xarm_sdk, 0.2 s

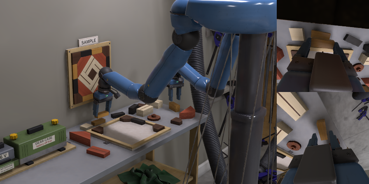R 484 -295 74, -1 0 -100, -39 -92 0, 42. L 653 146 72, 19 -2 -98, -8 -100 0, 77. Base. Camera -868 1646 852, 61 -73 -30, -76 -64 0
right.set_servo_cartesian([484.0, -294.7, 73.8, 179.8, 0.5, -23.1])
right.set_gripper_position(384)
left.set_servo_cartesian([653.0, 145.8, 72.1, 179.7, -11.1, -4.5])
left.set_gripper_position(693)
base.move(0.0, 0.0, 0.0)

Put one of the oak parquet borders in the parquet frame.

right.set_servo_cartesian([483.5, -294.9, 74.0, 179.9, 0.5, -23.1])
left.set_servo_cartesian([616.6, 125.1, 77.3, 180.1, -10.8, -2.4])
left.set_gripper_position(604)
base.move(0.0, 0.1, 0.0)
